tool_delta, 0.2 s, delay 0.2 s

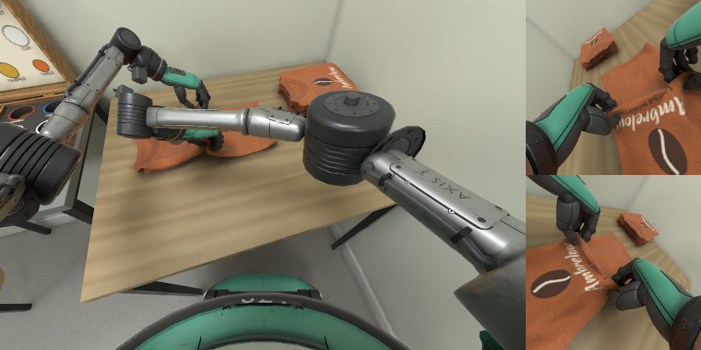R -160 418 365, -4 99 10, 70 -5 71, 2, tips 16 44 121, 20 62 125, 4 60 125, -13 55 122, -27 57 109. L -202 417 501, 7 99 -8, -93 4 -37, 2, tips 17 -44 122, 22 -62 126, 3 -60 125, -12 -55 122, -27 -56 109. Base. Head 0 50. Camera 471, 0 85 53, 100 0 0

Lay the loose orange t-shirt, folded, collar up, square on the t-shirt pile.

R503508454498500500498t502519491i500484494m501493497r500499500l500499500 L502491453503500499498t501481491i499517494m501508497r500501500l500500500 B500500500
